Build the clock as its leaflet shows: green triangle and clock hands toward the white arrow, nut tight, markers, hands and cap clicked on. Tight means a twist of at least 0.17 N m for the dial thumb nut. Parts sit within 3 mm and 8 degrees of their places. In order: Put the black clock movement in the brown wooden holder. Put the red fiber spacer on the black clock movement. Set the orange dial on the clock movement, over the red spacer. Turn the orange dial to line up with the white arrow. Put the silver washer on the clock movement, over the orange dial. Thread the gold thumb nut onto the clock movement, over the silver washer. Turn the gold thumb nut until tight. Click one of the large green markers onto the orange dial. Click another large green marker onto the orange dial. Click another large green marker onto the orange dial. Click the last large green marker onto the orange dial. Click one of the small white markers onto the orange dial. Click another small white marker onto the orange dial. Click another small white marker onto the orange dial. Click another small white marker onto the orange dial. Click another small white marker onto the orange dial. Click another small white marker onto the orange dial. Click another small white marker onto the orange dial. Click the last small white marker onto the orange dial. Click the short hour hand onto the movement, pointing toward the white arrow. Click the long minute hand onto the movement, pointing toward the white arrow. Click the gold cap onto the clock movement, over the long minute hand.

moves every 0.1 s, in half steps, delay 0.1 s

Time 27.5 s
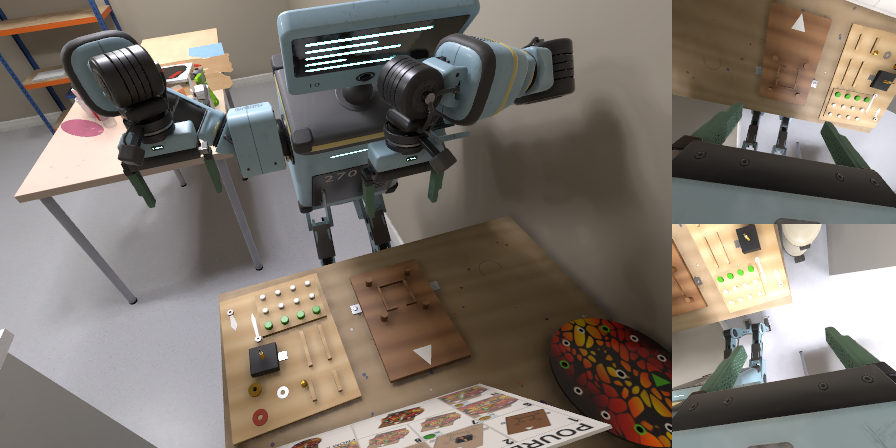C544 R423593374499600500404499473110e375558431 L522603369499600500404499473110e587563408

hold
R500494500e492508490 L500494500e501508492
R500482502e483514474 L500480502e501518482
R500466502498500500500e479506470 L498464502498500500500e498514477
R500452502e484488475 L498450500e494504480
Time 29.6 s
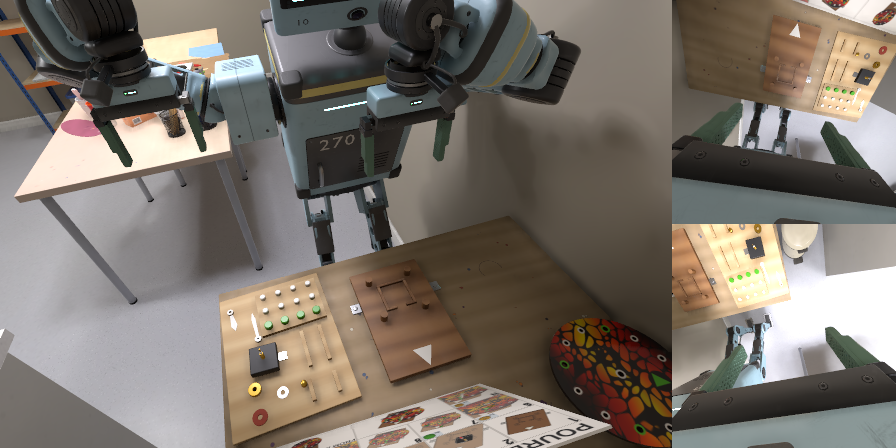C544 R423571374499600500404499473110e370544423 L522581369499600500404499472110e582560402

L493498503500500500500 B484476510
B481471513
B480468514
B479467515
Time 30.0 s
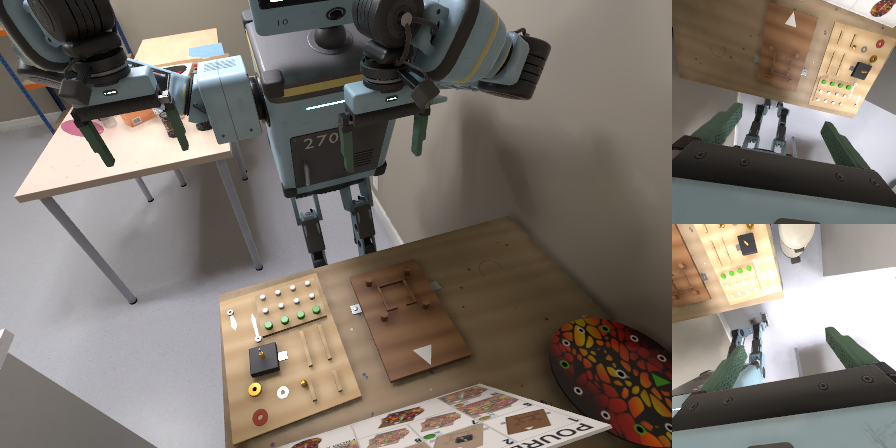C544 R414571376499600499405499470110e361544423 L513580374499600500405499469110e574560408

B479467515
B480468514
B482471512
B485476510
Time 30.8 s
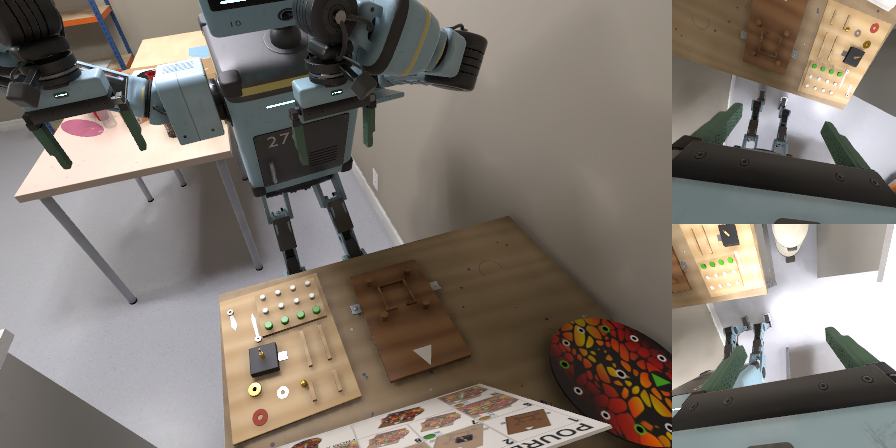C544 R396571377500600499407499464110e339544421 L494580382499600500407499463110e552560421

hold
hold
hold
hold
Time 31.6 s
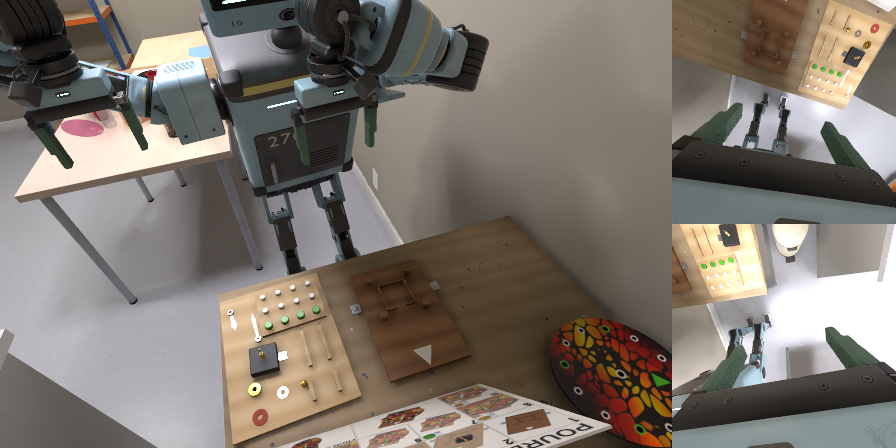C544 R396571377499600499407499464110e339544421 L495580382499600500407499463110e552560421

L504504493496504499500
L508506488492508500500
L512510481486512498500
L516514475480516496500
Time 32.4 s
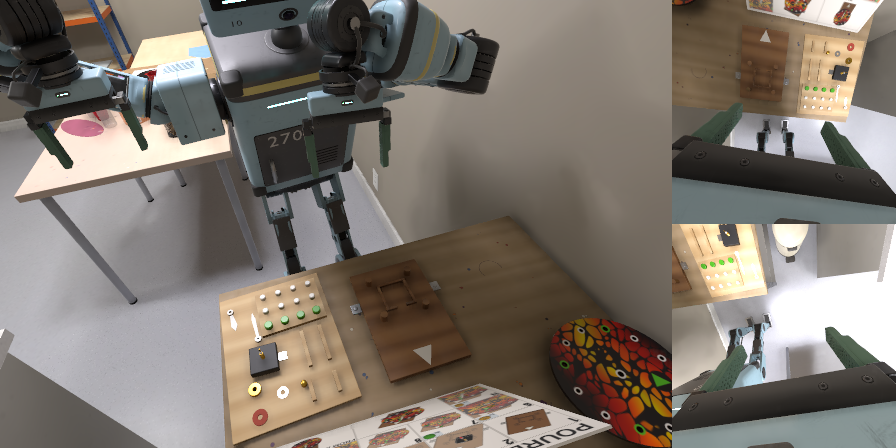C544 R396571377499600499407499464110e339544421 L501585372503597476401499485110e558563423

L530508457460540480500
L530504457457544475500
L529502459457546470500e544524521
L530498461456544466500e542530521
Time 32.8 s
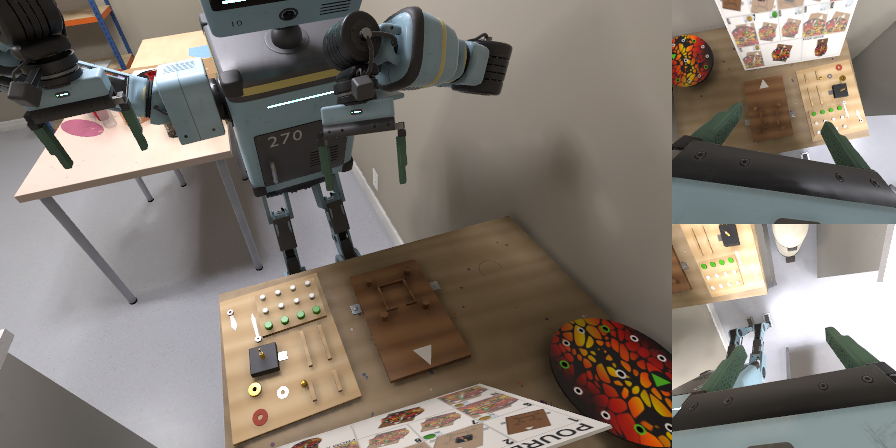C544 R396571377499600499407499464110e339544421 L507587363506585447402515513110e566566426

L529502465456540464500e541532523
L530508469460530465500e537536522
L531518474463520470500e534540520
L532528476468510476500e528548517
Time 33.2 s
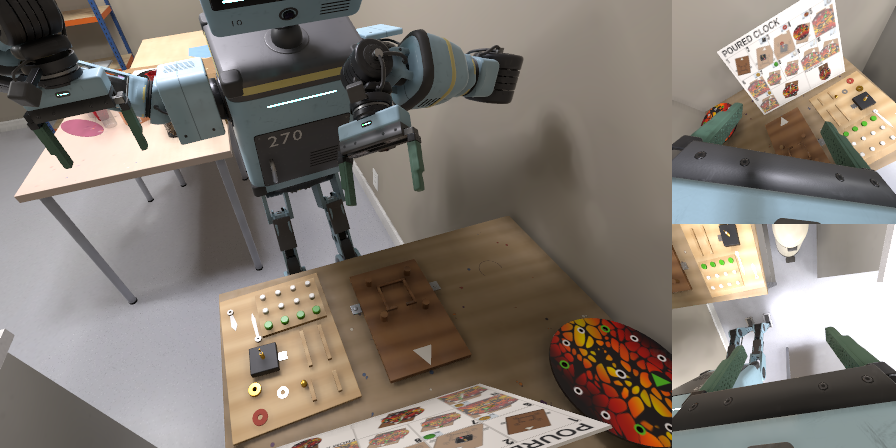C544 R396571377499600499407499464110e339544421 L514588356508563422416546529110e575573431

L533536479470502481500e523552515
L530542482471498485500e519554514
L526544489472498488500e522554519
L521546498475500486500e518556518
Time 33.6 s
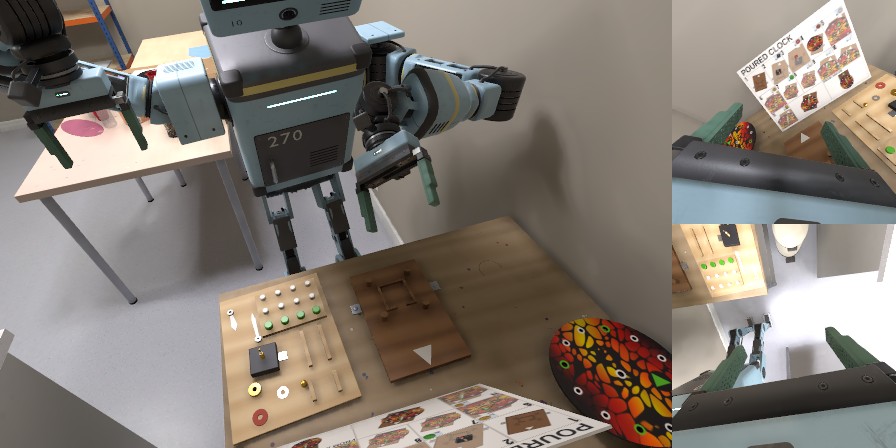C544 R396571377499600499407499464110e339544421 L521596351514542410424563518110e580583434

L520544504478500483500e513552519
L518552510482500476500e508552515
L516554515484498468500e504550514
L513560519490498462500e499552510
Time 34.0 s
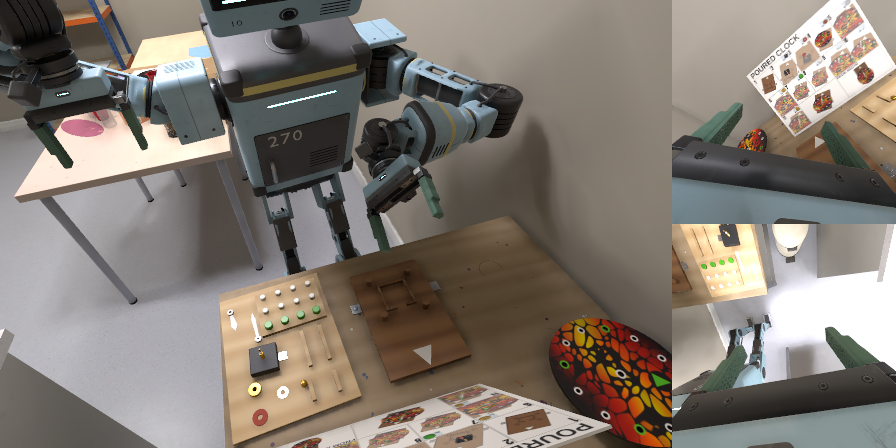C544 R396571377499600499407499464110e339544421 L525607353519526405436576508110e583595438

L512556522492496456500e495546509
L510556528495494455500e493546508
L505550531496494457500e491542508
L504546530499494460500e492538506
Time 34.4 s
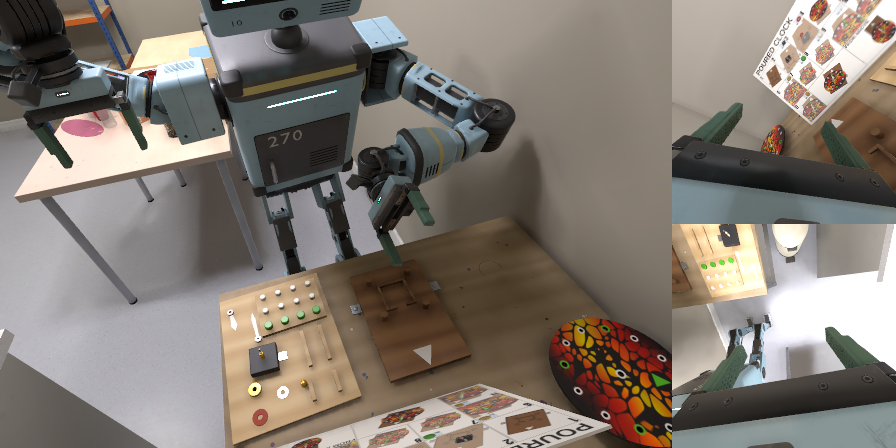C544 R396571377499600499407499464110e339544421 L528619358528513405463593502110e583605440

L502538530498494464500e492534506
L502532528499496468500e493532508
L501524525499496475500e494526507
L500520523500496479500e494520505
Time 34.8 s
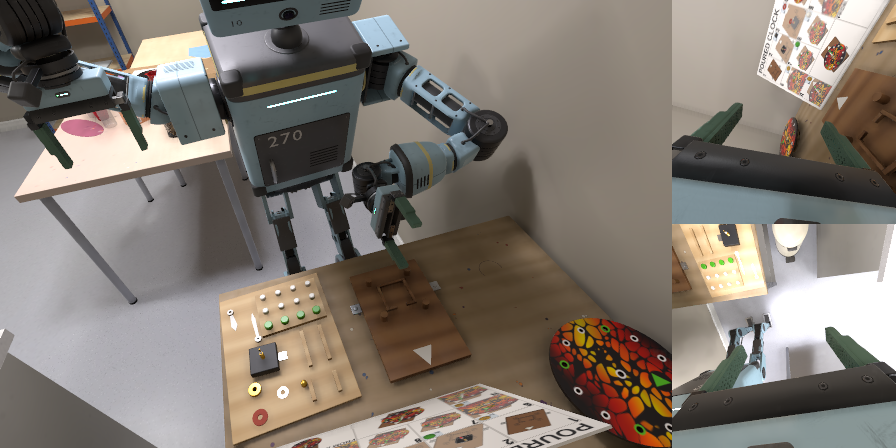C544 R396571377499600499407499464110e339544421 L528627364534504406489599501110e581613442

L497516518499498483500e494516505
L499510512499498489500
L500506506499498496500
L499502502
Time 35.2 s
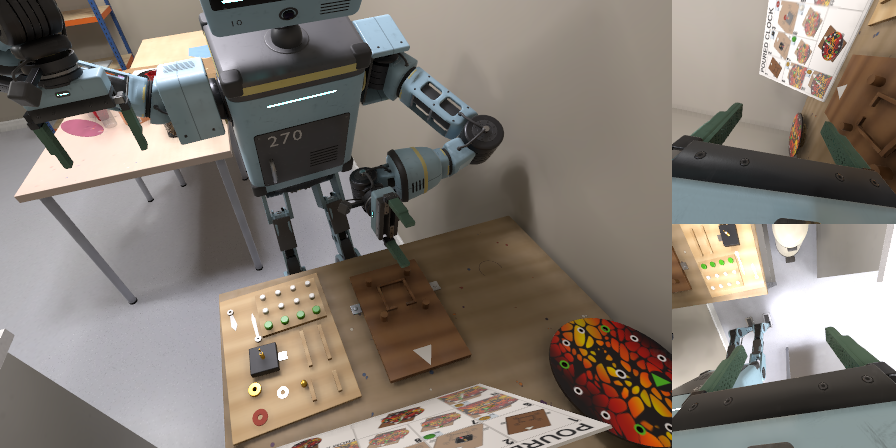C544 R396571377499600499407499464110e339544421 L528630368536500407499600500110e580616443

hold
hold
hold
Le499528516
Le496556534
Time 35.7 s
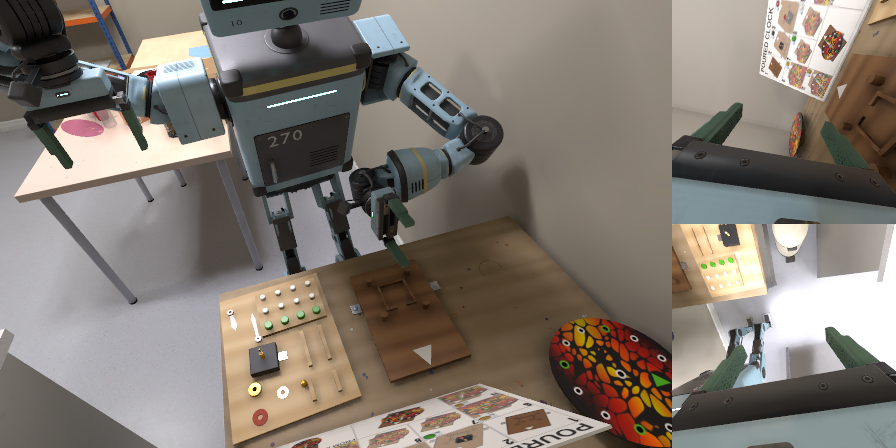C544 R396571377499600499407499464110e339544421 L527630368536500407500600500110e580617443

Le492566541
L500498500e488562542
L500498500e483562543
L500498500498500499500e479562542
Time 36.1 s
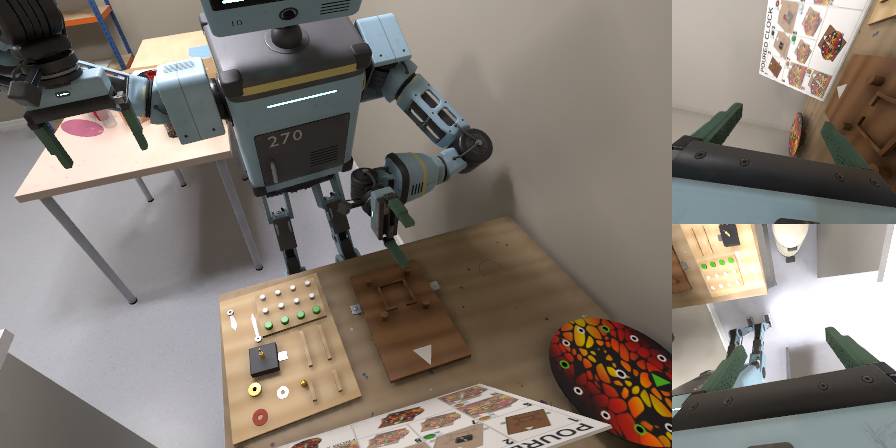C544 R396571377499600499407499464110e339544421 L527630368536501407499600500110e578629451

Le473562542
L500498500e469558543
Le462556543
L501498502e458556542
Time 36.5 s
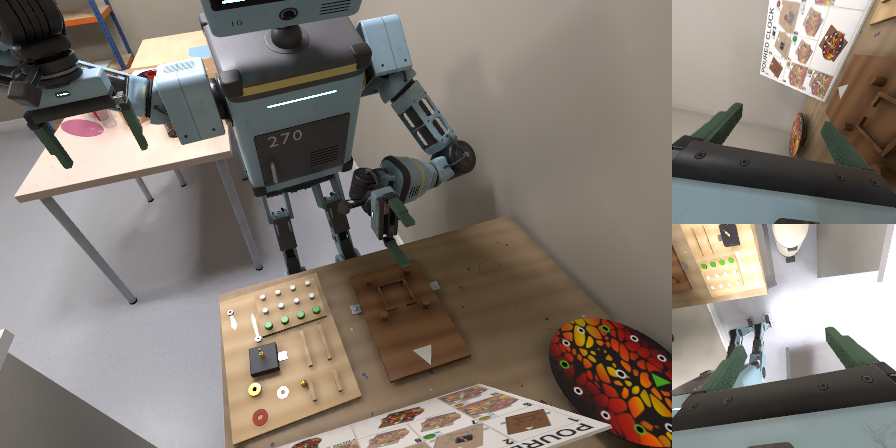C544 R396571377499600499407499464110e339544421 L527630368536500407500600500110e572642460

Le454554543
L500500500498500499500e446550540
L500498500e440548541
Le436544539
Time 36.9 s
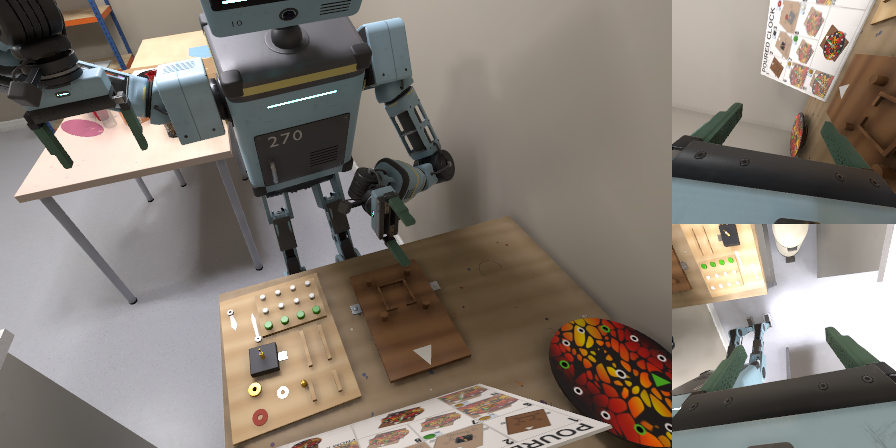C544 R396571377499600499407499464110e339544421 L527630368535500406500600500110e562654469

L502498501e430540538
Le425536536
Le421532535
L502500501498498499500e441520524
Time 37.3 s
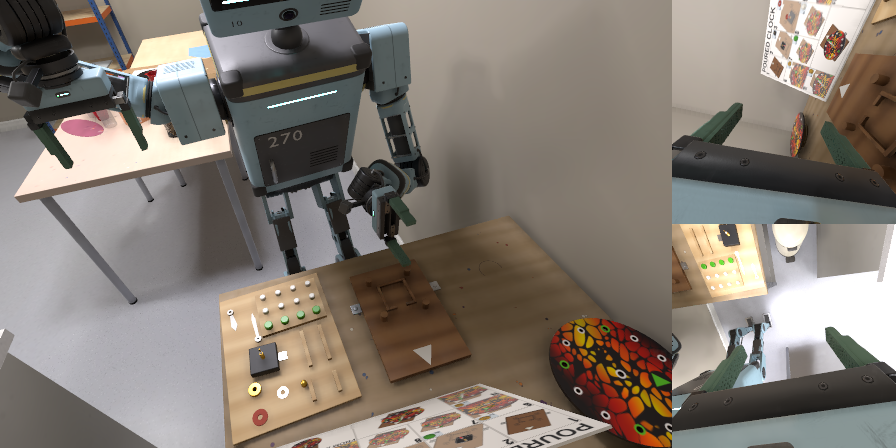C544 R396571377499600499407499464110e339544421 L527630368535500406500600500110e547663477

Le474508511
hold
L500500500
hold
hold
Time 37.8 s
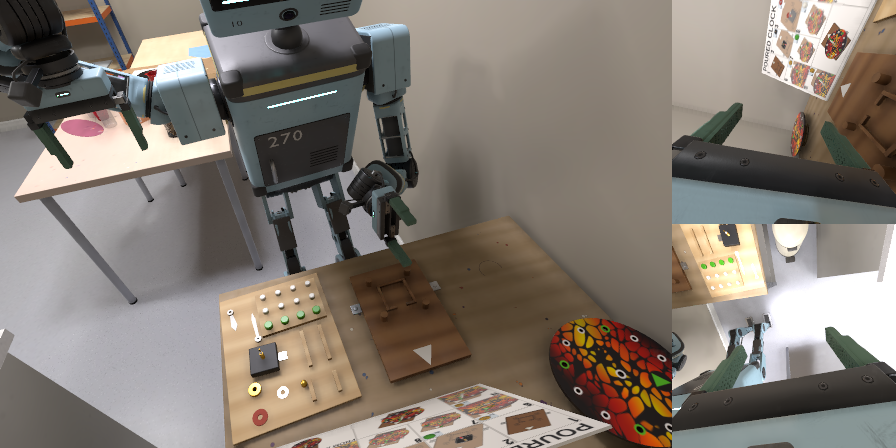C544 R396571377499600499407499464110e339544421 L528630368536500407500600500110e540666480

hold
R496502499501502498500
R493506496501504496500
R490512493500508494500e488516505
R488516492500510492500e486520506
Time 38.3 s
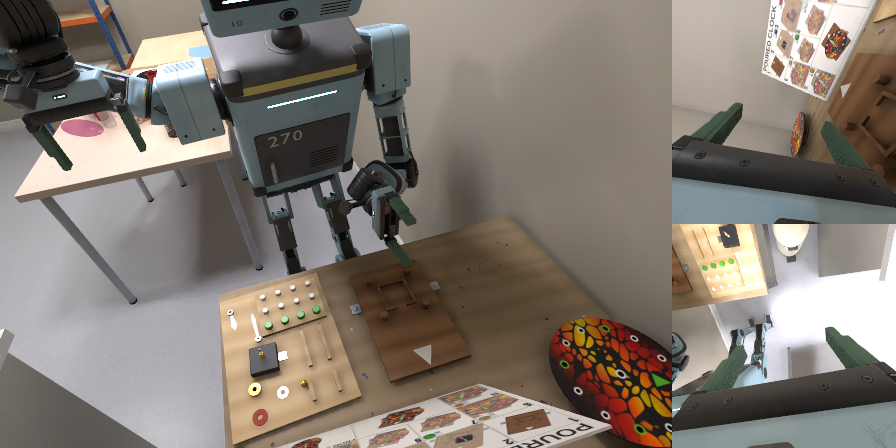C544 R395572377501600500406501466110e338545421 L528630368536500407500600500110e540666480

R486518492501512490500e484526506
R483522489503514488500e482534505
R483528487504514487500e480540503
R486534485503516484500e479548500
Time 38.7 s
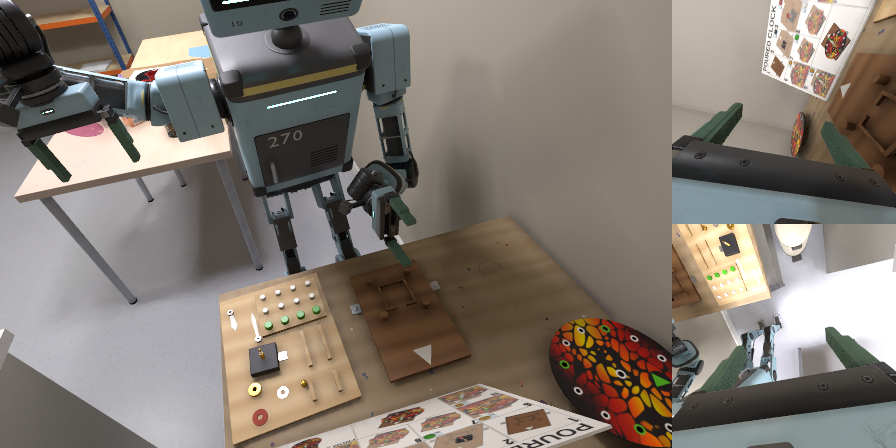C544 R392576375510600501404509475110e335551422 L528630368536500407500600500110e540666480

R490538485503516482500e480554498
R495544482505516483500e483558493
R500548479508514481500e486562490
R511552478510514482500e493560481
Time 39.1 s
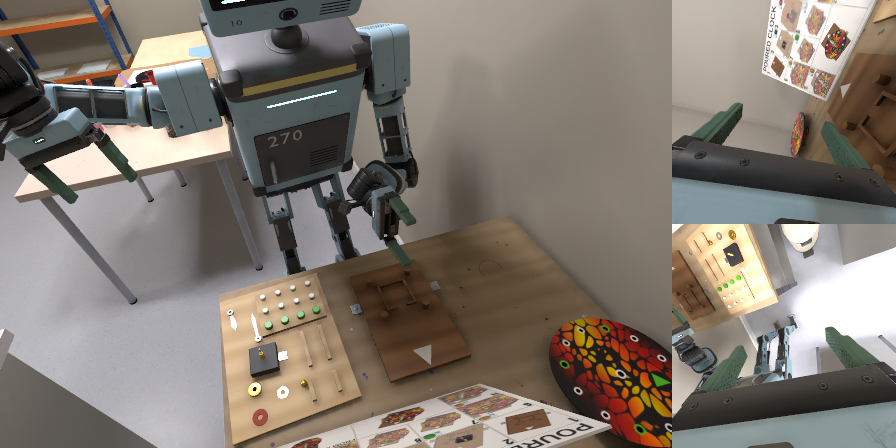C544 R390585371523597502404523487110e330563421 L527630368536500407500600500110e540665480

R519554478510512482500e496566478
R530554477510510482500e502566471
R542554477510506482500e508566465
R554554480511504484500e514564458
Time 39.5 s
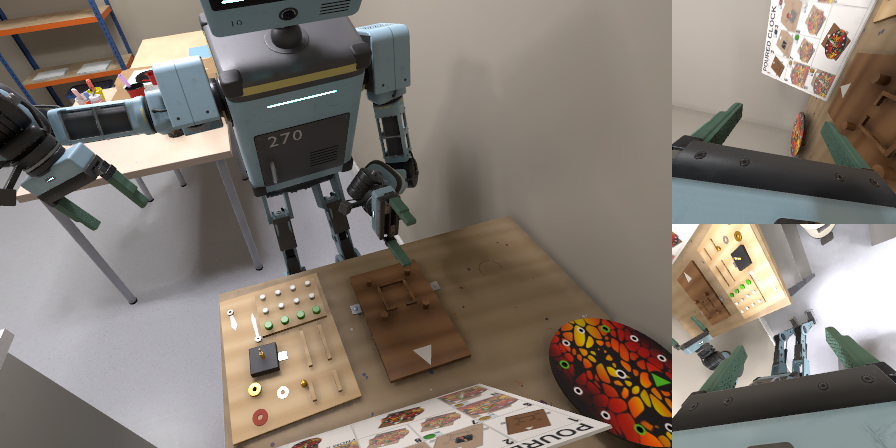C544 R395597366537593507407537497110e329577416 L527630368536500407500600500110e540665480

R566552482510502486500e525560451
R574544482507498490500e532550447
R576542483508494494500e540548441
R574536482506490500500e548538437
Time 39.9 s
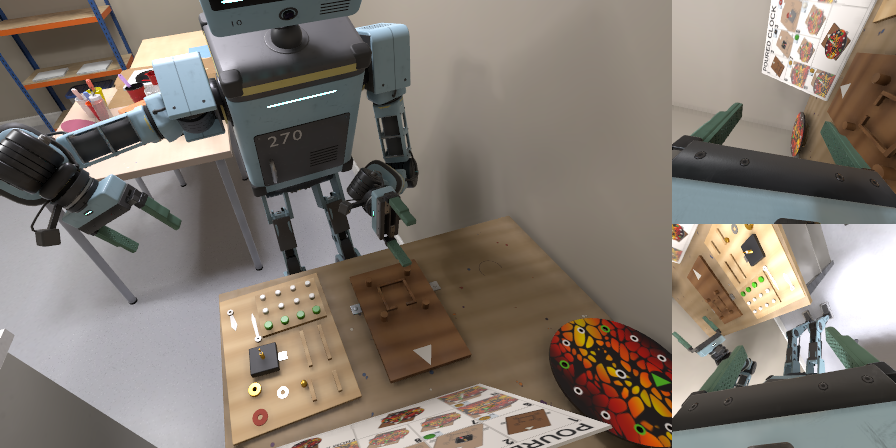C544 R409607362545588513411546500110e335590406 L527630368536500407500600500110e540665480

R574534482503486505500e555528435
R575526485500484508500e561516435
R577522487497484512500e565506436
R576518491494484515500e568496439
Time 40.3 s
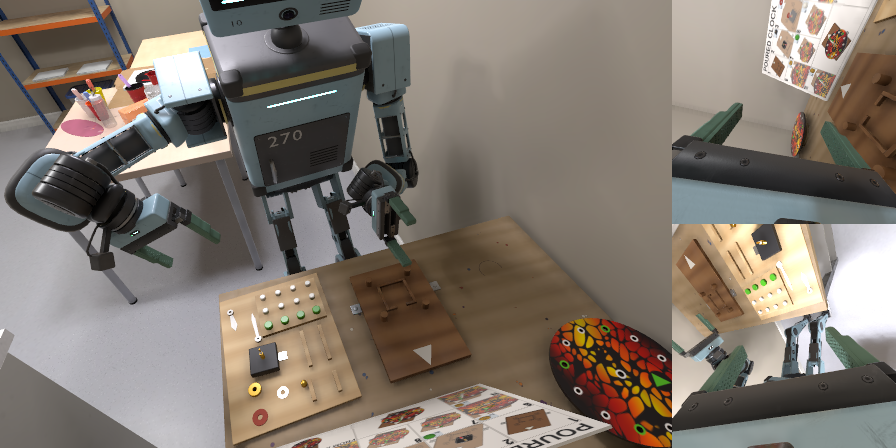C544 R425614358540590520409542492110e347596392 L527630368536500407500600500110e539665480

R571512492490484518500e569484443
R567506493489484517500e567478451
R560504495488486519500e565474457
R554500495486488519500e561470464
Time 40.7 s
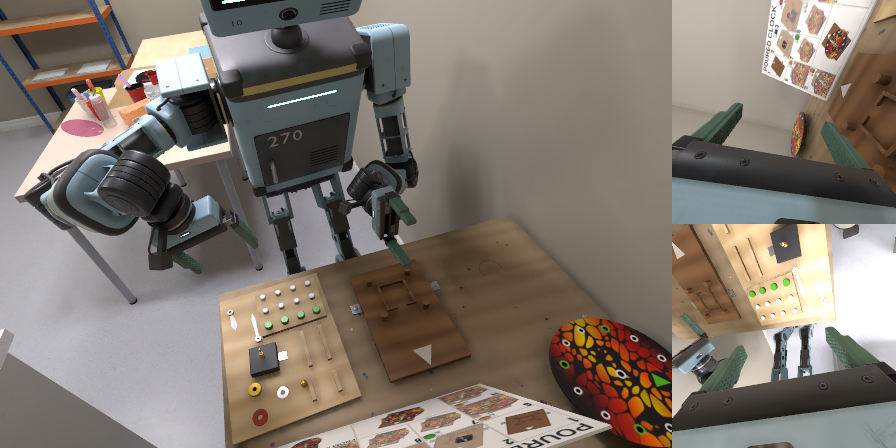C544 R441617356525595518407528478110e361594380 L528630368536500407500600499110e539665480

R545498495486490519500e557468469
R539496495485490516500e551466475
R533496495487492517500e546468480
R528494496487494515500e540470485
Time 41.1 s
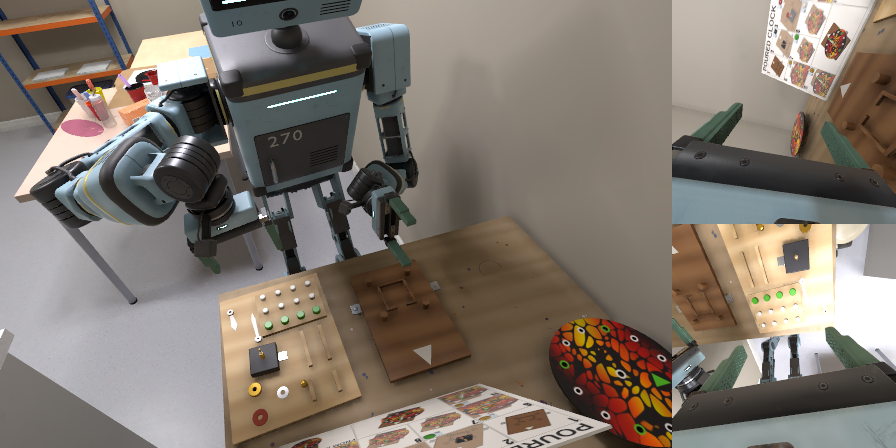C544 R450616355510599509406512469110e374587373 L528630368536500407500600500110e539665480

R522496496488494511500e533476489
R516496494491496510500e525480493
R509496497494498507500e516484496
R507496498495498503500
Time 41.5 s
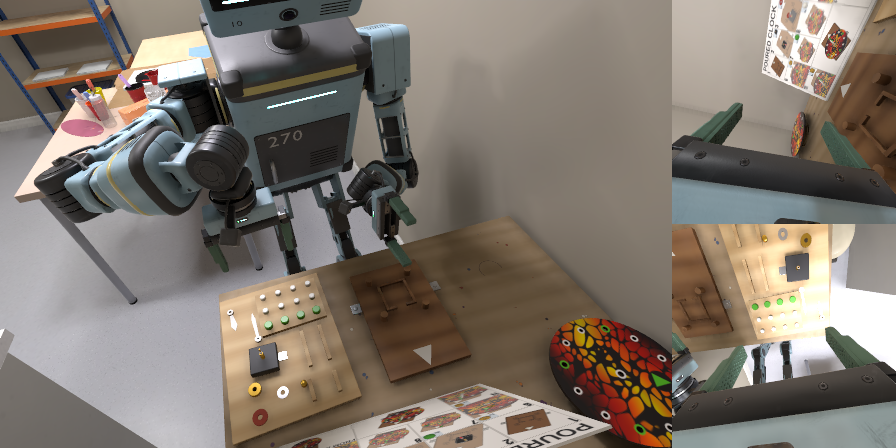C544 R455615354501600502406502465110e382582370 L527630368536500407500600499110e540666480

hold
hold
hold
B501501507
B503504523
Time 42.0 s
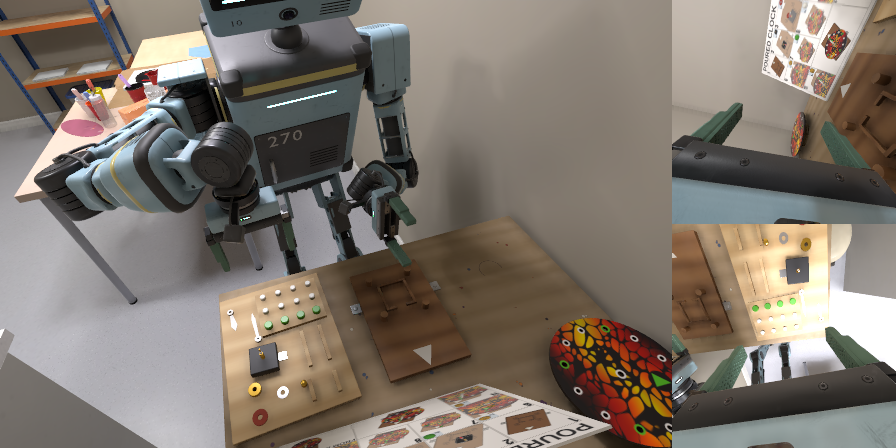C544 R455615354500600500407500465110e383580370 L527630368536500407500600500110e540665480

B506507540
R504500499499500502500 B507509550
B507508549
B505506538
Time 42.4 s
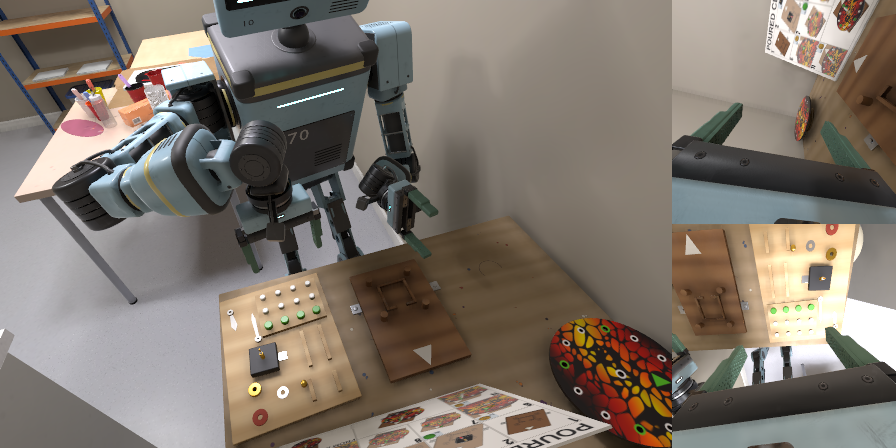C544 R472615353500600500411500455110e398580361 L542630375545500411500600500110e543665487

B502503520
hold
hold
R500500500
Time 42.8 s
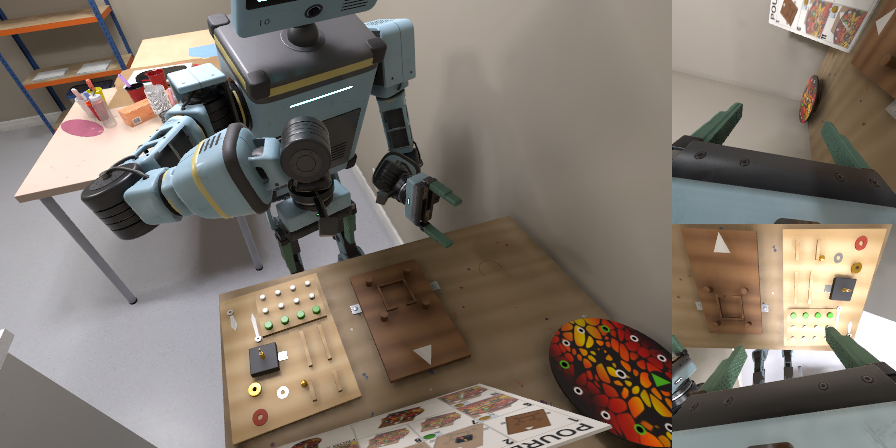C544 R484615354500600500414500449110e410580356 L552630381551500414500600500110e544665493

hold
hold
hold
hold
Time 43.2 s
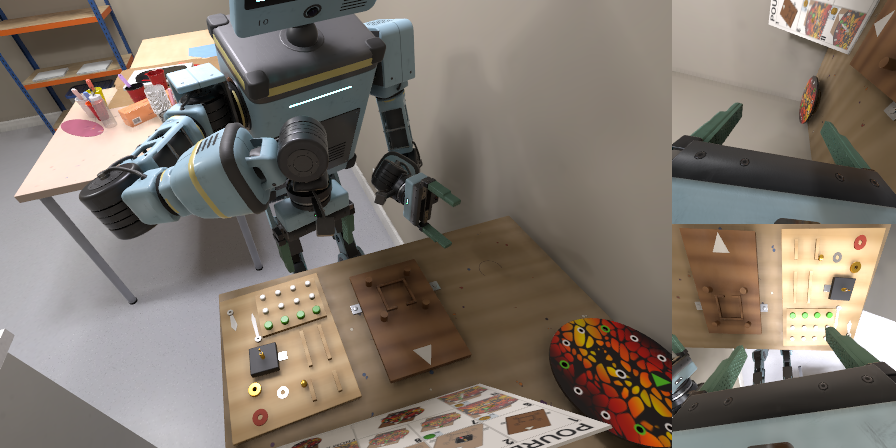C544 R483615354500600500414500449110e409580357 L552630380551500414500600500110e544665493

E496499
E480495
E463490
E458489
hold
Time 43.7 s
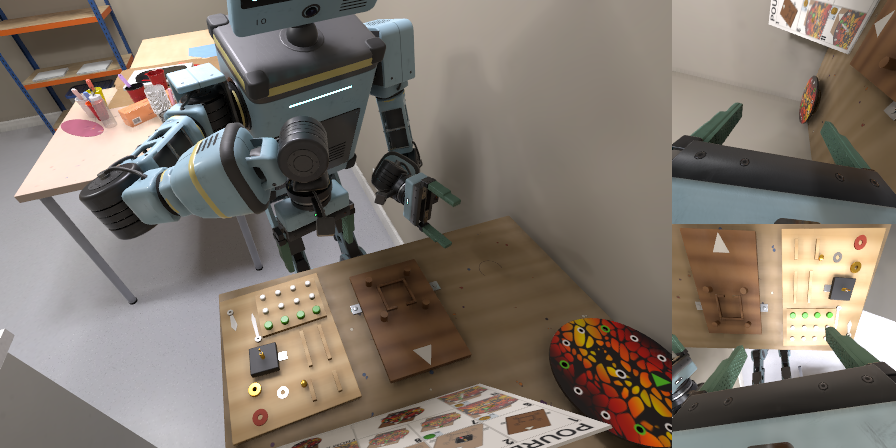C544 R483615354500600500414500449110e409580357 L552630380551500414500600500110e544665493

hold
hold
hold
hold
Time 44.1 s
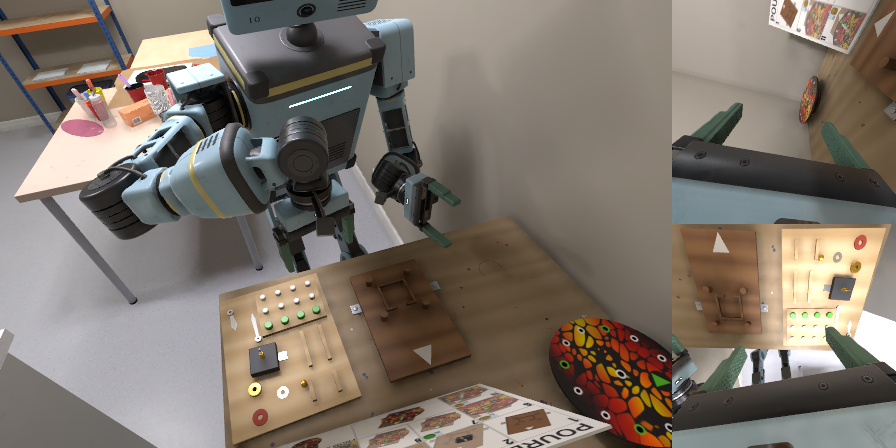C544 R483615354500600500414500449110e409580357 L552630380551500414500600500110e544665493

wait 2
R479516485500504500500e476492503 L522504482507500504495
R457534468500510500490e452496506 L545508463514500508490
R438550450500516500500e436512510 L554508452518500510500
R426562440500520500484 L559510449518500510494
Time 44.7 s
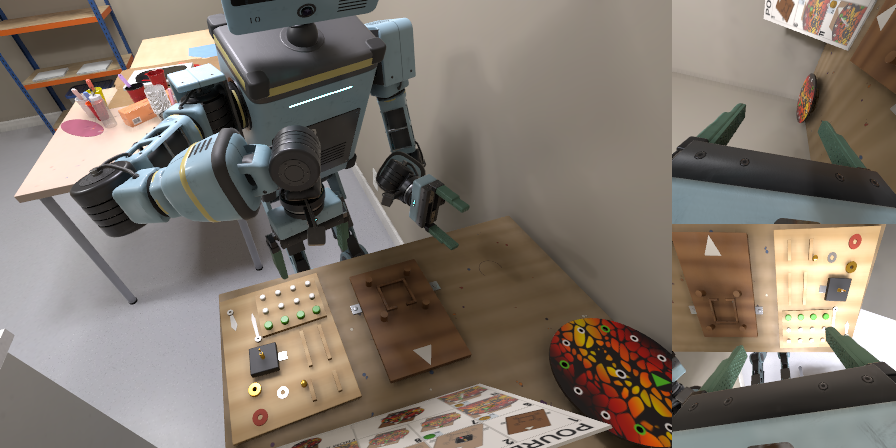C544 R479618351500600500412500452106e404579357 L557631377551505414497600504100e547664489

R419568436500520500500 L564508448519500512500
R419568438500520500500 L564510448519502512494
R421566438500520500500 L562510448519502512500
R427566444500520500500 L561510450520500510494
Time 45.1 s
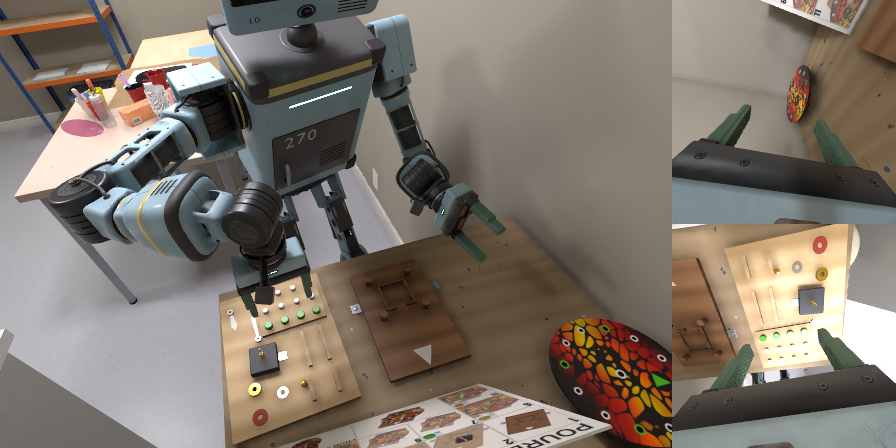C544 R462632337500600500406500465090e390586361 L570633365550522416489598518088e556658478

R448562459500514500500 L561510452520500510500
R470560476498508499500 L558510453520500510500
R486552490 L546506464514500508500
R495544496 L530504478508500507500
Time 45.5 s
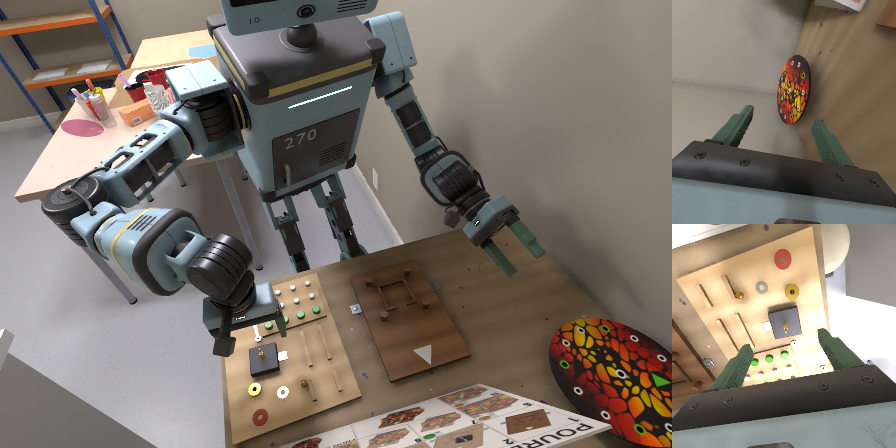C544 R450646328500600500403500476090e382591364 L584635355548538421481593532082e563650467

R500530500 L514502490505500504500
R501520502 L503500497502500501497
R502512501 L500500500500500500497
R500508500e502494499
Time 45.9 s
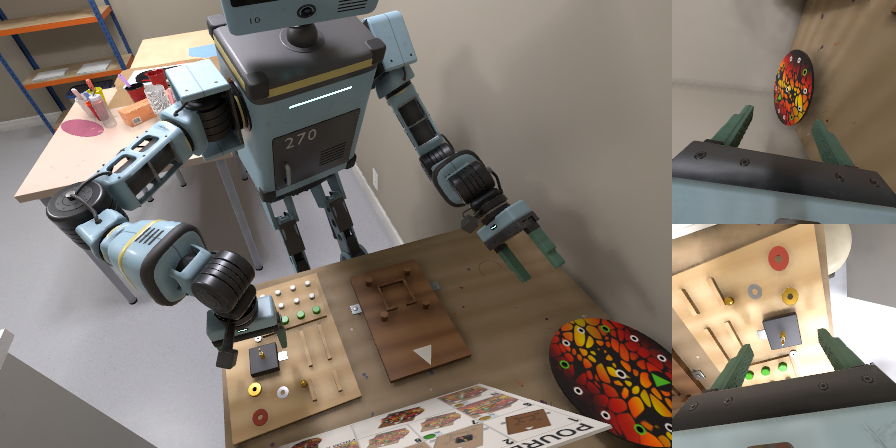C544 R450653328500600500403500476090e382593364 L588635352547542422478591536081e564646463

hold
hold
hold
hold
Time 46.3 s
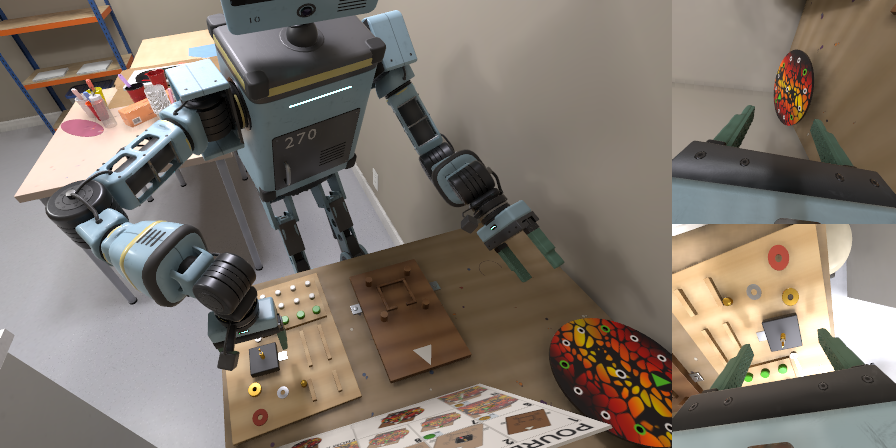C544 R450654328500600500403500476090e382592364 L588636352547542422478591536079e564646463

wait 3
R500510500500500500486
R501522502500500500480
R501530502
R501530502
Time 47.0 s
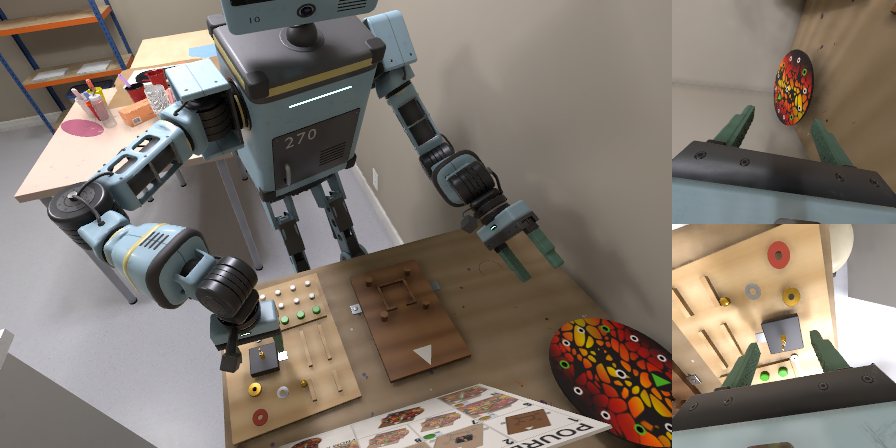C544 R450657328500600500403500476070e383593364 L588636352547542422478591536079e564646463

R499528502
R500522500
R500514500
R500506500500500500473
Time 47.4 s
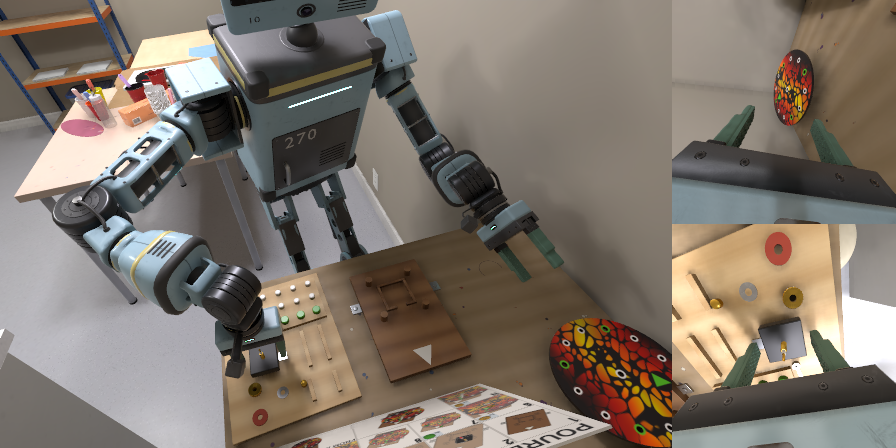C544 R450663328500600500403500476070e383595364 L588636352547542422478591536079e564646463

hold
hold
hold
R500496500
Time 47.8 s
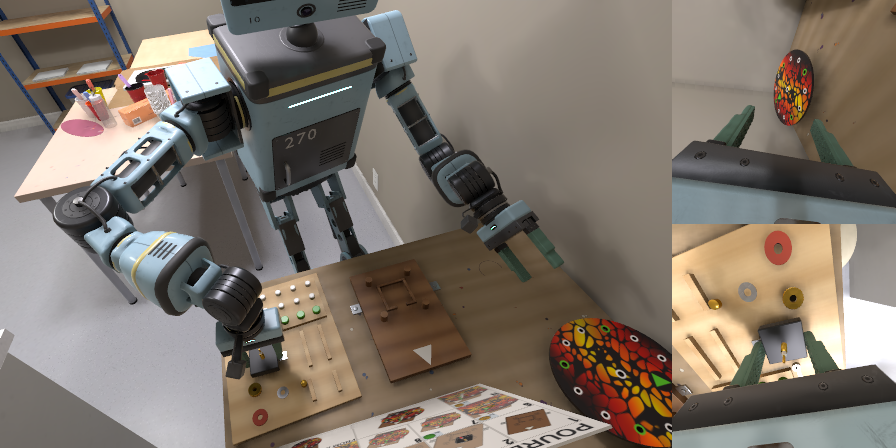C544 R450663328500600500403500476055e383596364 L588636352547542422478591536079e564646463

R500486500
R502470501
R502448501
R509432505502504501500
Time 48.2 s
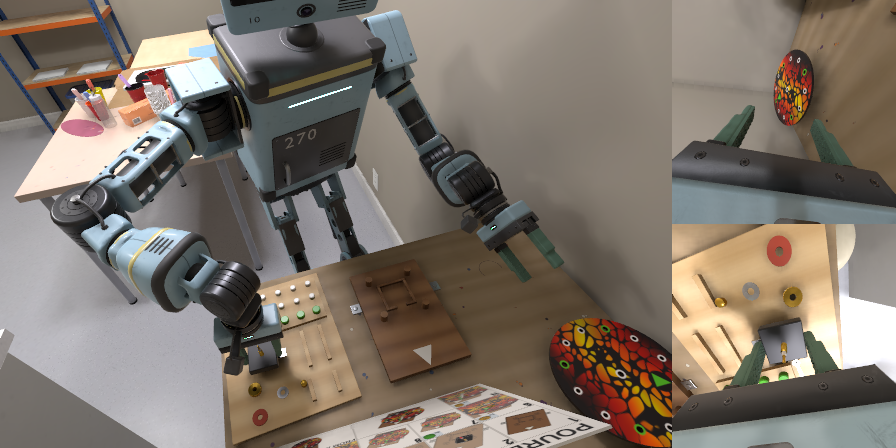C544 R450659329500600500403500476055e383595364 L588636352547542422478591536079e564646463

R540438520500524500500
R576456538500548500500
R604476550500564500500
R620492559500574500500e592500472
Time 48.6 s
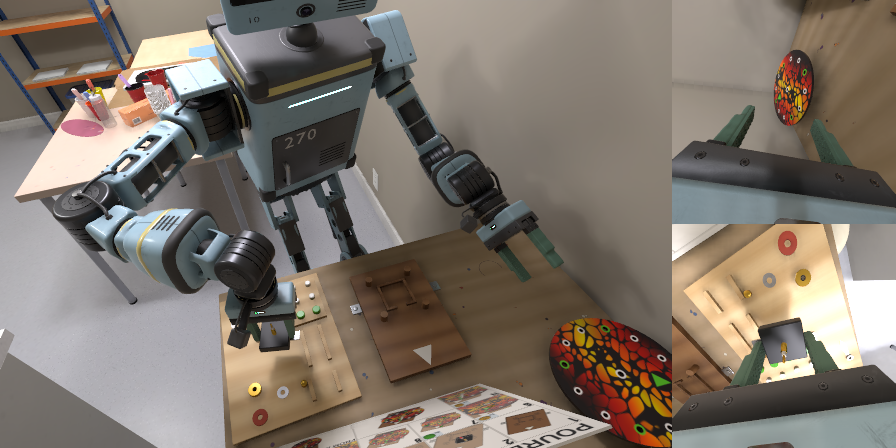C544 R461647334500600500400500500055e388592362 L588636352547542422478591536079e564646463

R623500562500578500500
R625500563500578500500
R625500563501578498500
R625500563501578498500
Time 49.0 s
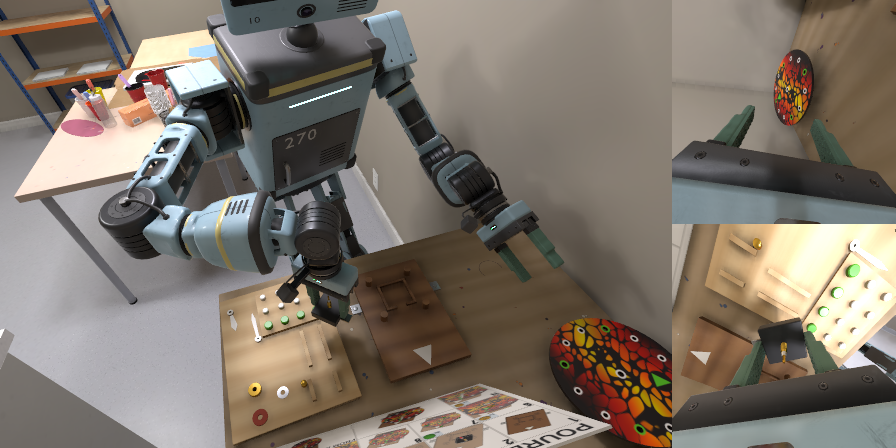C544 R488647347500600500416500554055e409593357 L588636352547542422478591536079e564646463

R623500562500578500500
R617502561500576500500
R594518549498562499500
R565534534498544499500
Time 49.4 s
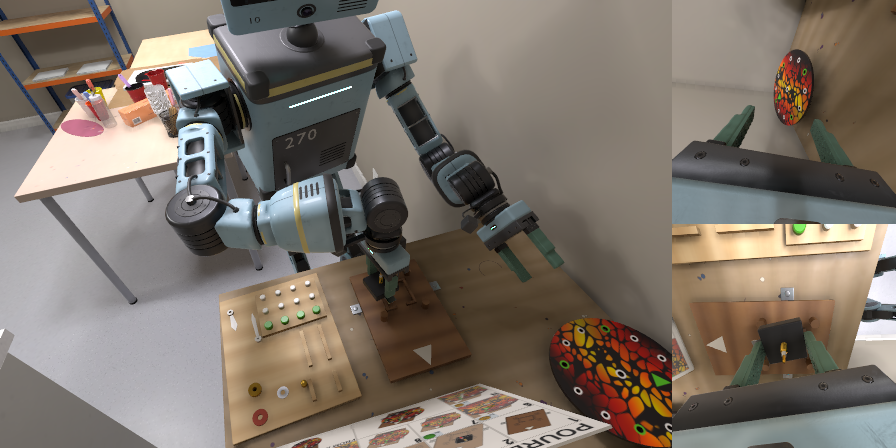C544 R514647361499600501458499591055e435595359 L588636352547542422478591536079e564646463

R533546516499524498500
R511546503
R500536500
R500520500
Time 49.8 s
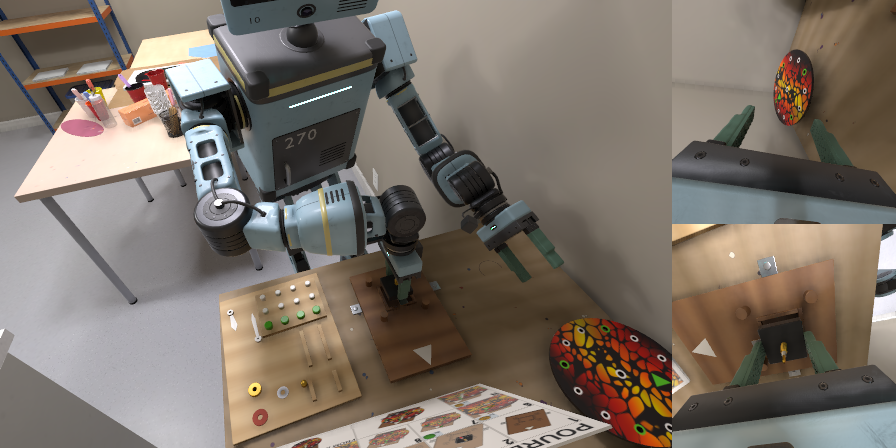C544 R521657364500600500473500596055e444600362 L588636352547542422478591536079e564646463

R500512500
R500506500
hold
hold
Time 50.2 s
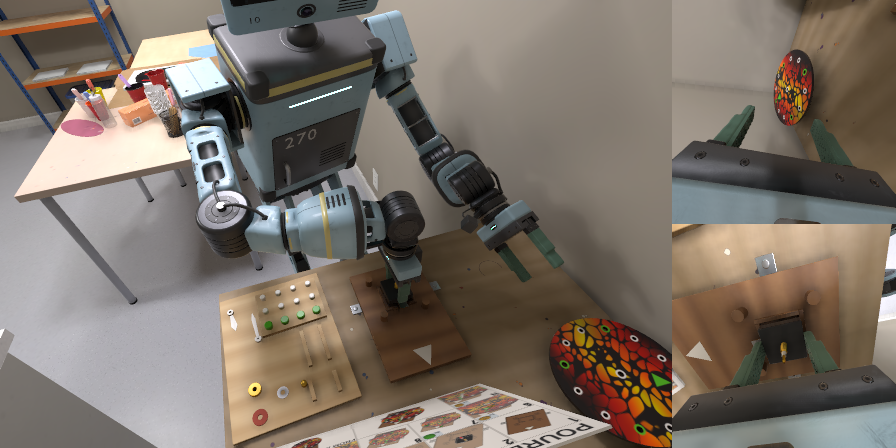C544 R521659364500600500472500596055e444601362 L588636352547542422478591536079e564646463

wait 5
R499504498
R499506498
R499508498
R500508500
